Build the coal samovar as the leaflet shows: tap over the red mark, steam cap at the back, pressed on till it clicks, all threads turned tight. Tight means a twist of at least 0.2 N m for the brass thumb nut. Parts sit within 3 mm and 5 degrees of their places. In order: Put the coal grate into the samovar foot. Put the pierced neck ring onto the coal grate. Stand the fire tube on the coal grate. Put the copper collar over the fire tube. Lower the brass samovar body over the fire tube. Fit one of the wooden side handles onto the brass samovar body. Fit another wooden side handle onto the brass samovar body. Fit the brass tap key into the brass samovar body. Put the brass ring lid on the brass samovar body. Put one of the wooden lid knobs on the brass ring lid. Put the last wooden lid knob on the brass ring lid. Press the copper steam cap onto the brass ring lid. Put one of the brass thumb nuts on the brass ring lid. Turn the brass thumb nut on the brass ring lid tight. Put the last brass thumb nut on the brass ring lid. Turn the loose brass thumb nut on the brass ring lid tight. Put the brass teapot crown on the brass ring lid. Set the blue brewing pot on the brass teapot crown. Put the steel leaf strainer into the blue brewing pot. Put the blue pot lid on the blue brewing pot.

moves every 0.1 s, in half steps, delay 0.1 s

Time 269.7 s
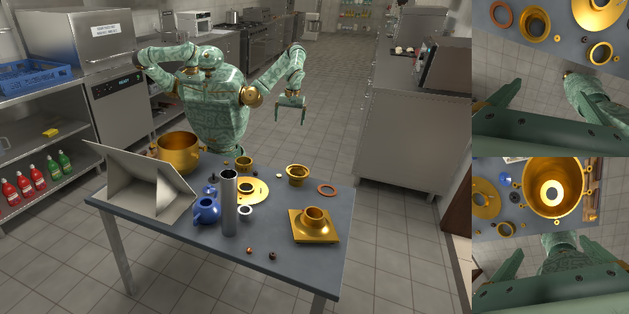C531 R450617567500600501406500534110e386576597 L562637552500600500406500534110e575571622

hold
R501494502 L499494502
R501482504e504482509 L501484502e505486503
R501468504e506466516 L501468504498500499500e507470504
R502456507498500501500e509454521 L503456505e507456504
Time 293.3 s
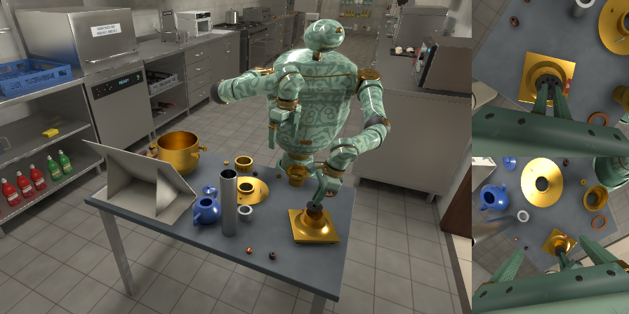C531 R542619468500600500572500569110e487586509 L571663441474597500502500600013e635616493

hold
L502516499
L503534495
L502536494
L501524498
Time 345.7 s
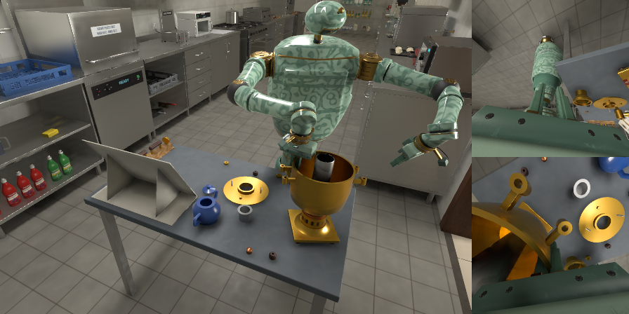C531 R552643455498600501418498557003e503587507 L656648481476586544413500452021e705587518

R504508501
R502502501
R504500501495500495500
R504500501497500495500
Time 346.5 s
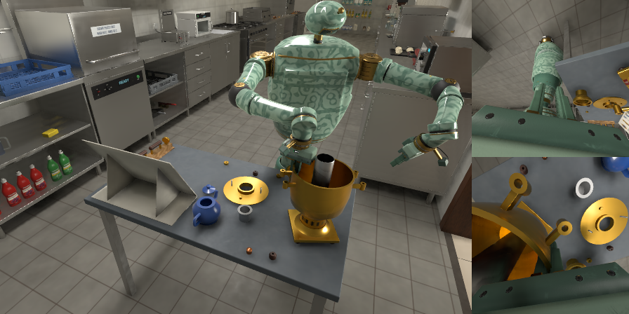C531 R553647455497600502417497556003e504589506 L656648481476586544412500452021e705587518

R502496501
hold
hold
R501502502501500504519
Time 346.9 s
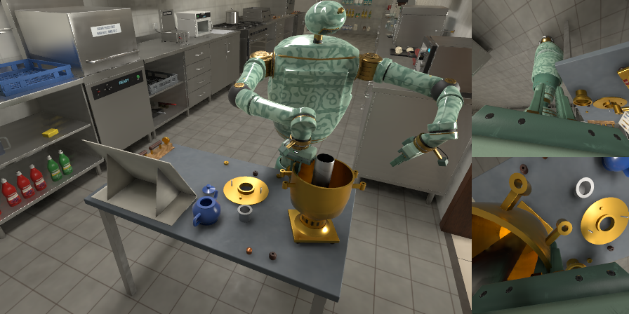C531 R553647455498600501417498556003e504589507 L656648481476586544412500452021e705587518

hold
hold
hold
hold
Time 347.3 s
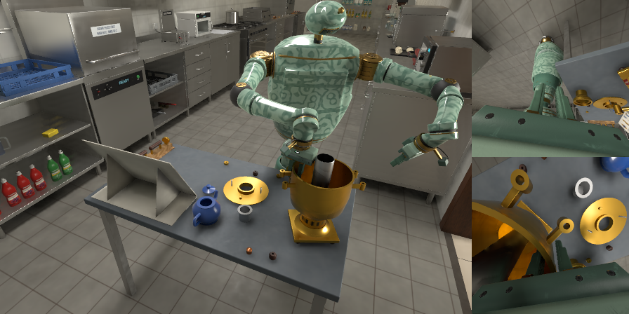C531 R553648455496600502417495556022e505589506 L656648481476586544412500452021e705587518

R500500500
hold
hold
hold
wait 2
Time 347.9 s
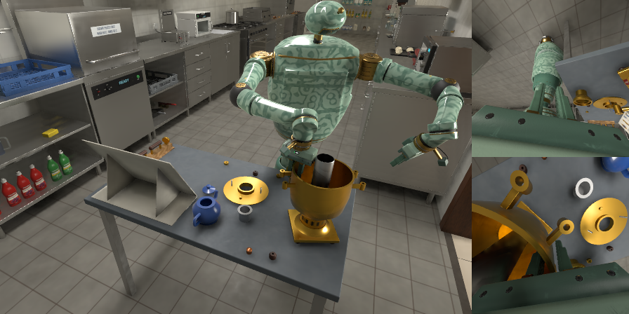C531 R553648455496600502417496556022e505589506 L656648481476586544412500452021e705587518

R498500501
hold
R498500501
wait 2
R502468501497500495500
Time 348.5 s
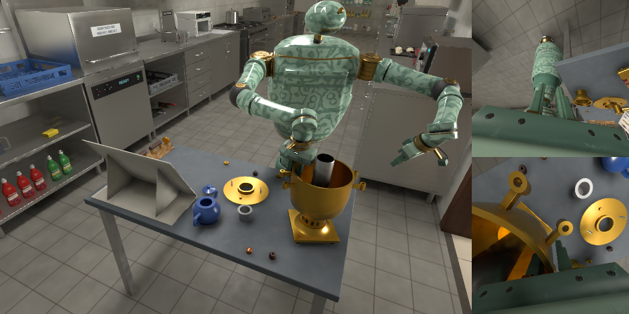C531 R552648455496600502417496556022e505589506 L656647481476586544413500452021e705587518

R502438501496500493500
R502420501
R499418502
R494418507500500500500
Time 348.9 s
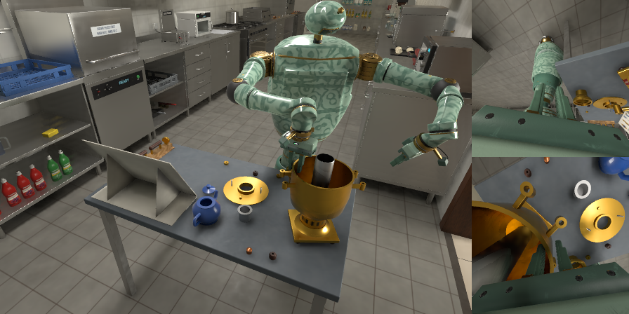C531 R553638455499600500417500556022e502584506 L656647481476586544413500452021e705587518

R481428516
R451456537
R422486560
R404510574e396514558
